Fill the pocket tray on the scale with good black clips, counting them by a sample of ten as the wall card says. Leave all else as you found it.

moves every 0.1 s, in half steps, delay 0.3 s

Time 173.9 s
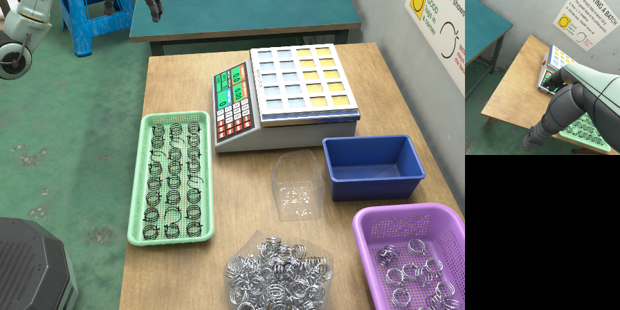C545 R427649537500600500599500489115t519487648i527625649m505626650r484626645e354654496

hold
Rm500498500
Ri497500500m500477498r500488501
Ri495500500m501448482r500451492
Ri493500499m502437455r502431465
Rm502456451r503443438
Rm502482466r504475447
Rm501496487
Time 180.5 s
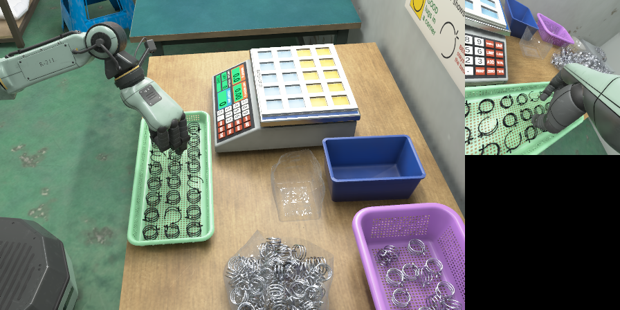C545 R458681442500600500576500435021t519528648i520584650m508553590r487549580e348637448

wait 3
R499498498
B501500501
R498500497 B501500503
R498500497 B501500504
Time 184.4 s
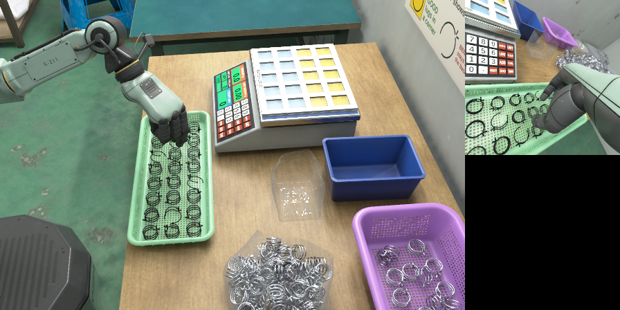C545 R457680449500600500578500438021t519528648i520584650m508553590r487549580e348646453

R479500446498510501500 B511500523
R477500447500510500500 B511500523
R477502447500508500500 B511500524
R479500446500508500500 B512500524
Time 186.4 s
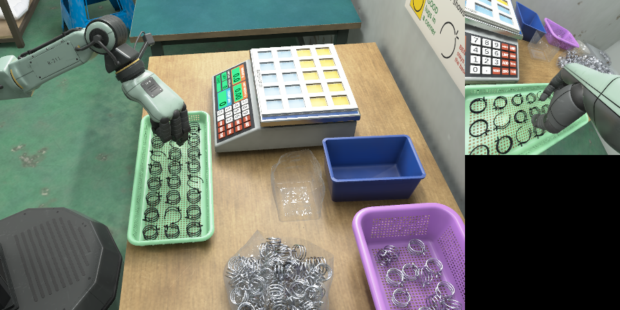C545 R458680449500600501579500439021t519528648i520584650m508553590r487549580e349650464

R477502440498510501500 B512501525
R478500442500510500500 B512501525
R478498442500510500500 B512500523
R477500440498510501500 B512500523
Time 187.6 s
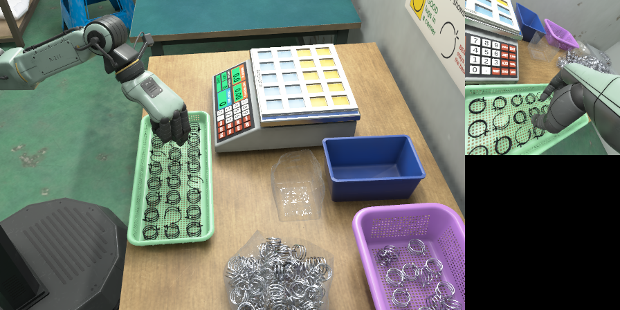C545 R458680449500600501579500439021t519528648i520584650m508553590r487549580e351651478

R479500446500508500500 B510500521
R480500448499508498500 B510500521
R482500451497508500500 B510500520
R481500452498508501500 B510500520
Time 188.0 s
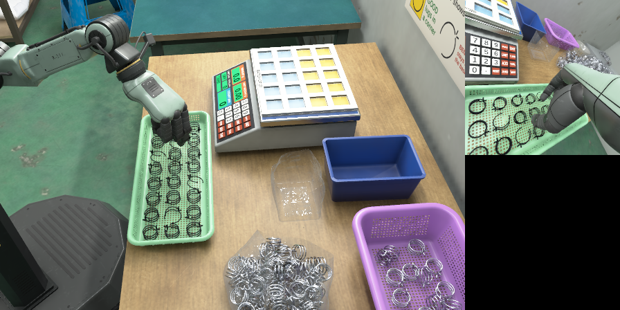C545 R458681449500600501579501439021t519528648i520584650m508553590r487549580e352651482

R481498452500508500500 B509500519
R482500454500508500500 B509500519
R482500454498508501500 B509500518
R483500456498508501500 B509500518
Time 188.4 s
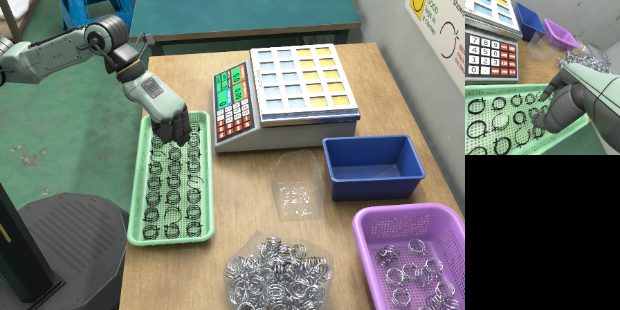C545 R458681449500600500579500439021t519528648i520584650m508553590r487549580e353651485

R485500459498508501500 B508500517
R485500459500508500500 B508500516
R485500459500506500500 B508500516
R485500462498506501500 B507500515
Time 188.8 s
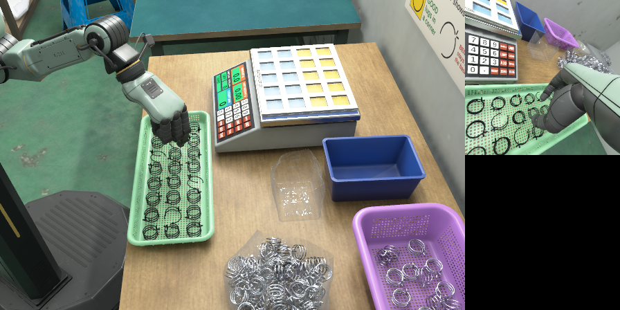C545 R458680448500600501579500439021t519528648i520584650m508553590r487549580e354651489

R484498464497506500500 B507500515
R486498463499506498500 B507500514
R487500465500506500500 B506500513
R488500469500506500500 B506500512
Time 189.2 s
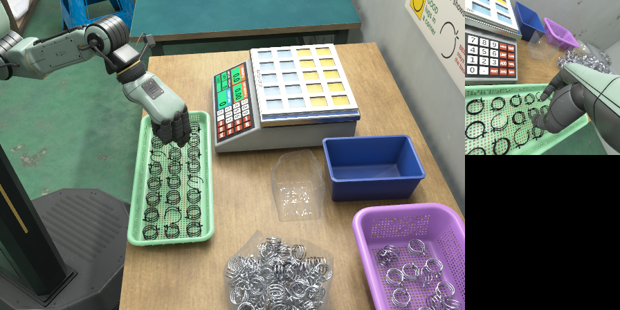C545 R458681448500600501579501438021t519528648i520584650m508553590r487549580e356651492

R488500469500506500500 B506500512
R489500471498506501500 B506500512
R490500473498504501500 B505500511
R490500475500504500500 B505500510
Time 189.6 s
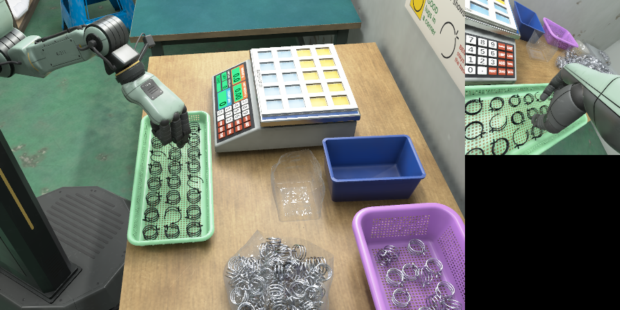C545 R458680447500600501579500438021t519528648i520584650m508553590r487549580e357651495

R490500475500506500500 B504500509
R490500475 B504500508
R492500479500504500500 B504500507
R494500482 B504500507
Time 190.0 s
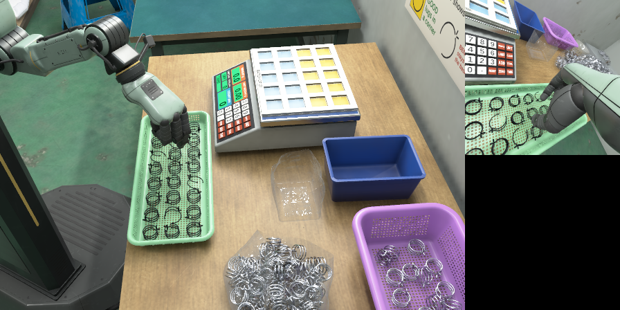C545 R458680447500600501578500438021t519528648i520584650m508553590r487549580e358651497

R496500483498502501500 B503500506
R494498485498502501500 B502500505
R492498486500504500500 B502500504
R494500487 B502500504
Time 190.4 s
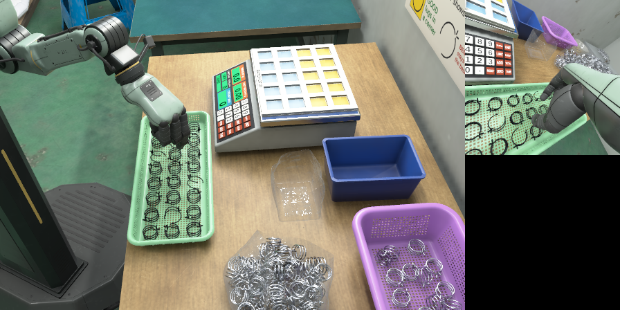C545 R458681447500600501578500437021t519528648i520584650m508553590r487549580e359651498

R497500492 B502500503
R498500494 B501500502
R498500494500502500500 B501500502
R498500494
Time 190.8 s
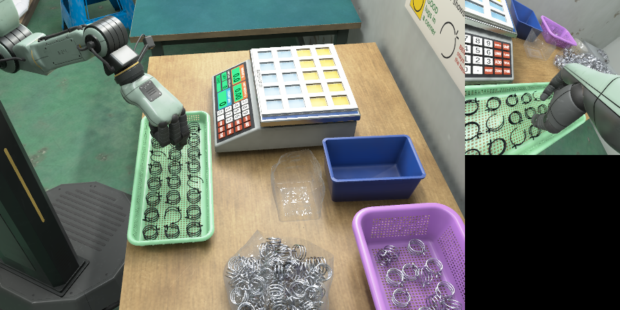C545 R457680446500600500578500437021t519528648i520584650m508553590r487549580e359651499

R499500496
R499500496
hold
hold
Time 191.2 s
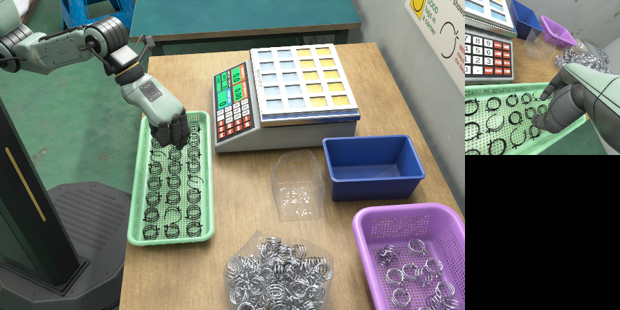C545 R458680446500600501577501437021t519528648i520584650m508553590r487549580e359651499

R500502500
R501512494
R501524487
R501536487500504500500
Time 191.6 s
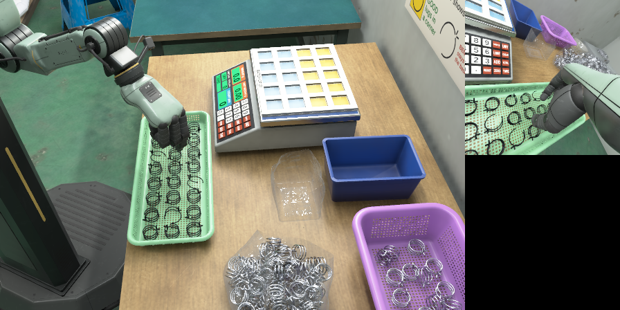C545 R458680445500600501577501437021t519528648i520584650m508553590r487549580e360651499

R501542492499506498500
R500538497
R500526500
R500514500
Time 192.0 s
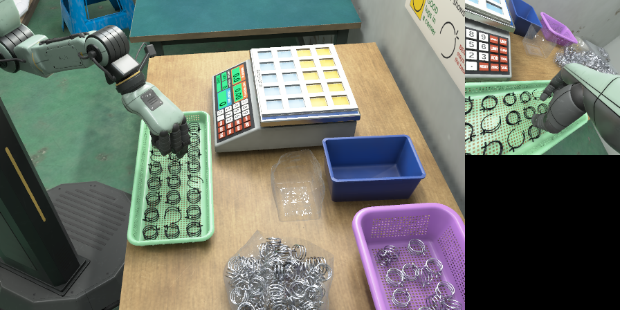C545 R458685443500600501577501436021t519528648i520584650m508553590r487549580e360651499

hold
hold
hold
R500514500500502500500
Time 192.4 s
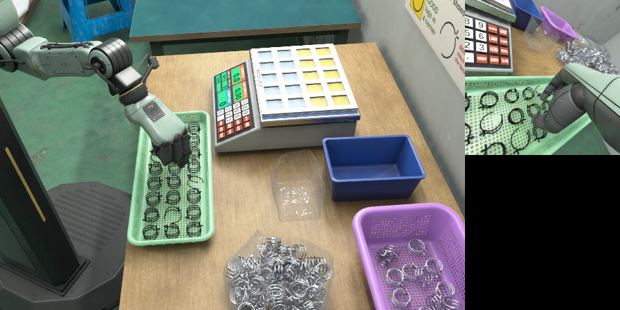C545 R458692442500600500576500435021t519528648i520584650m508553590r487549580e358651500

R502528499500504500500
R502528499500504500500
R500520500t500502500i500499500
R500510500t500505500i500496500
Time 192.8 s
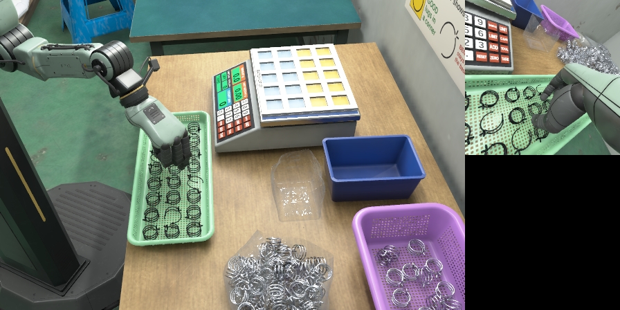C545 R458694442500600500575500434021t519528648i520584650m508553590r487549580e358651500

hold
Rt500504500i500496500
R500500500t500499500i500501500
Rt501503499i501497499m500500499r500500499
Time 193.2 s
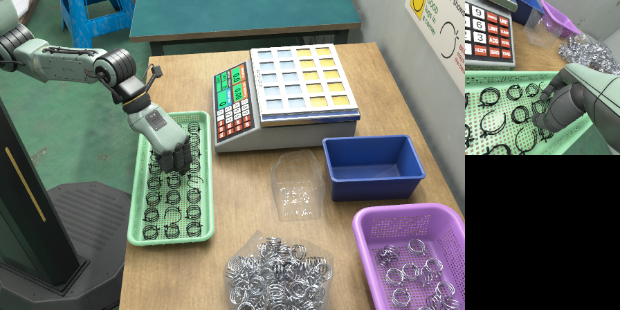C545 R458698442500600500574500433017t519531648i520582650m508553590r487549580e358651500

Rt501505499i501494499m500499496r500500496
R500498500
R500480500t500505499m500500496r500500496
R502458503t500506499i500495499m500500496r500500497
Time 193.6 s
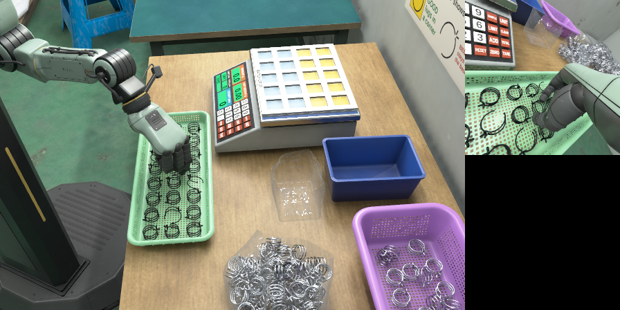C545 R458698442500600500574500433015t520533648i521580650m508553589r487549579e358651500

R518438514500498500500m500500496r500500497
R535430529m500500496r500500497
R556434544500496503500i501494499m500500496r500501497
R571442555
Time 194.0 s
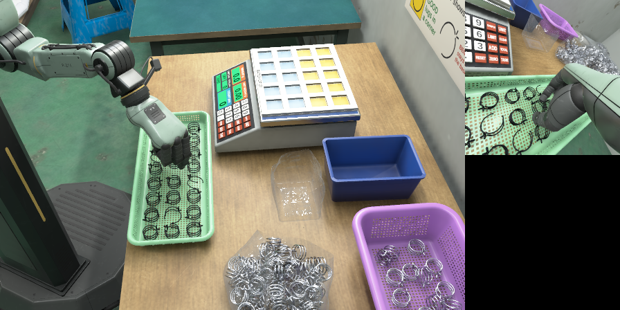C545 R459692443500600500574500433013t519533648i520579650m508552583r487549574e358651500

R576446559500496500500m500501498r500501498
R575448560502494499500
R573448561503494500500
R575446560503494500500
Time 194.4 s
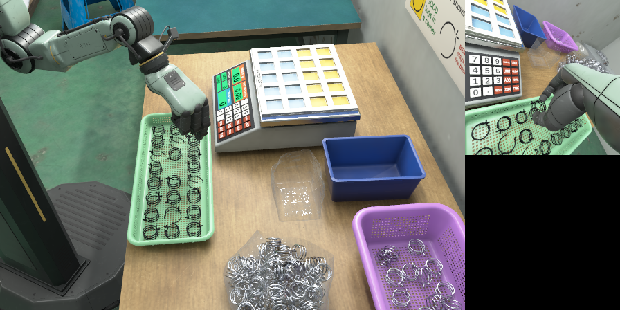C545 R472677453500600499576500435013t519534648i520579650m508552579r487550571e368650497

R576448559500494500500
R576452562
R578466565502496499500
R582482567502494499500
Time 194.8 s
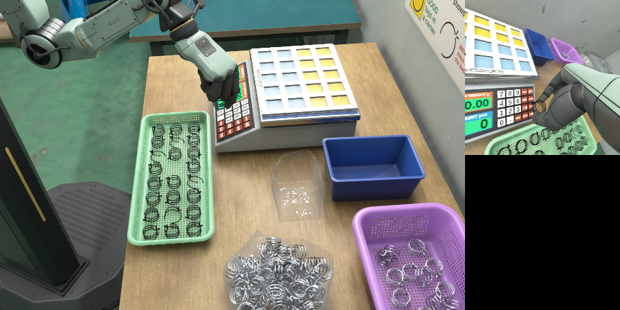C545 R488666467499600500579500438014t519534648i520579650m508553578r487550570e384646496

R584494566500494500500
R585498567500494500500
R585500567500494497500
R583500568500496497500
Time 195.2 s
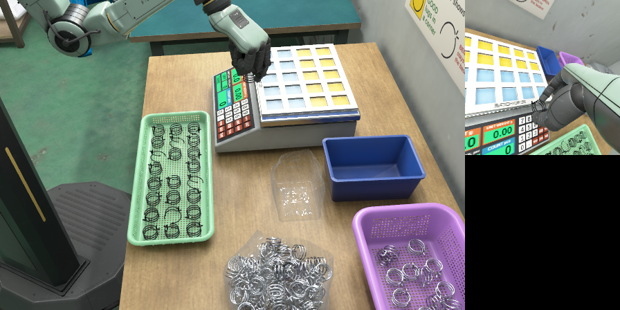C545 R508660483499600500581501441014t519534648i520579650m508553578r487550570e404638500

R583500568500496497500
R585498567500494497500
R582500564
R577500560500496497500
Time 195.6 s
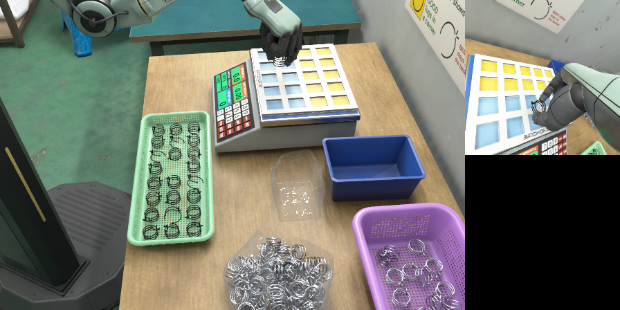C545 R527660499499600499583501444014t519534648i520579650m508553578r487550570e418628506

R567502553500496497500
R557506545
R549510538500498497500
R542514531
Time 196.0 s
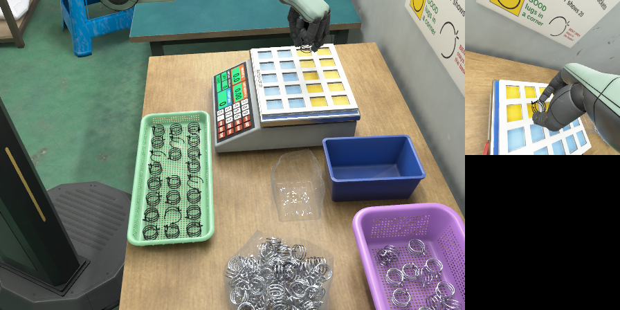C545 R542660511499600499585501447014t519534648i520579650m508553578r487550570e429618511

R532520524
R516516513
hold
R500500497
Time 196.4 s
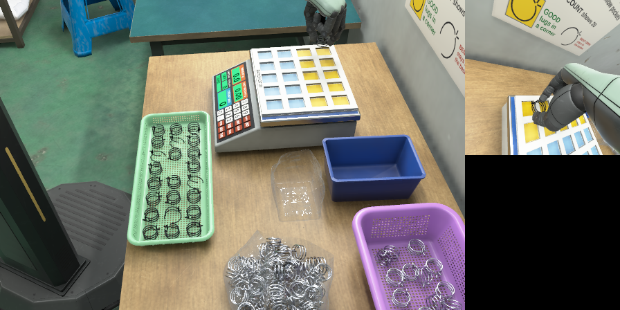C545 R552662519499600499585501448014t519534648i520579650m508553578r487550570e439604516

hold
R499502498502498499500
R498512501
R497520500500496500500t500504499i500495499r500501500
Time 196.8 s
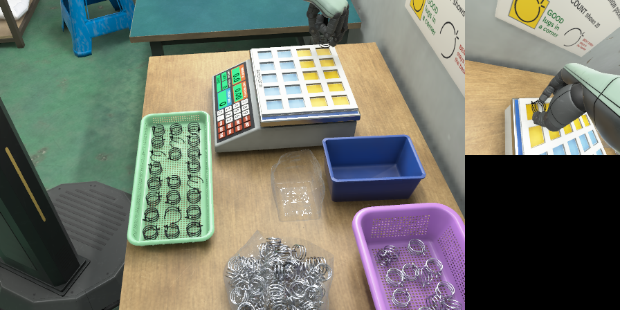C545 R554663520499600499585500448014t519534648i520579650m508553578r487550570e441600518

R497518500t500501500i500498500
R499514498t500499500i500501500r500499500
R500508500r500499500
Rt500499500i500501500
